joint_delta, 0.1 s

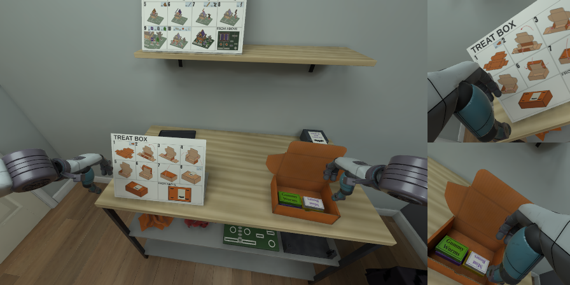R joints 99 95 -107 138 37 -59 72, 472 -424 209, 7 -2 -100, 97 -22 8, 60, tips 22 17 153, 30 98 154, 5 98 154. L joints 91 89 -101 127 43 -47 58, 531 424 177, 6 0 -100, -100 0 -6, 60, tips 21 -18 153, 30 -98 154, 6 -98 154. Torso joints 557. Base. Camera 128 0 706, 76 -1 -65, -1 -100 0

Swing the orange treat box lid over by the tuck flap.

R496467505500495485520501t500500500i500499500m500500500 L500502500502499501500501t500501500i500500500m500500500 B493486493
